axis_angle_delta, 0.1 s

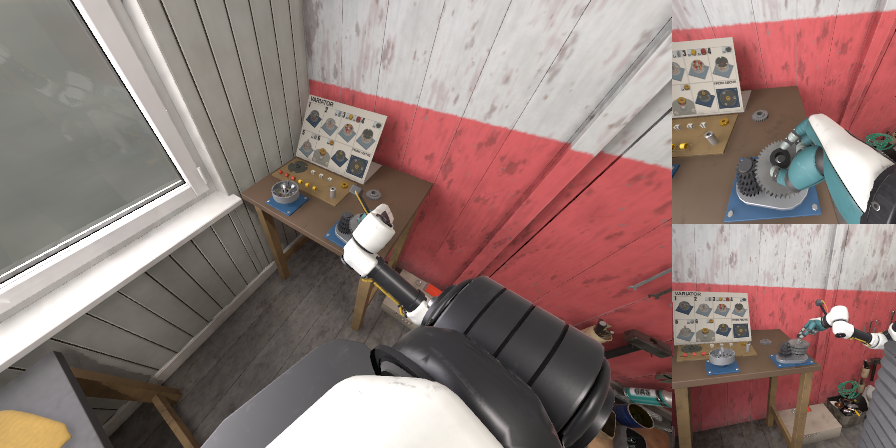R 396 -422 964, 64 -3 -77, -3 -100 2, 17, tips 16 25 124, 14 69 125, 6 45 62, -10 44 55, -22 42 51. Base. Head -36 48. Camera 60 -51 1490, 53 -40 -75, -59 -80 1

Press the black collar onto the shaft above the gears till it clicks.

position: 0.1 0.0 0.0; gripper: 0.1; thumb: 0.0 1.4 -0.3; index: 0.2 -1.4 -0.3; middle: 0.0 0.0 0.0; ring: 0.0 0.0 0.0; little: 0.1 0.0 0.1
base: 0.0 0.0 0.0
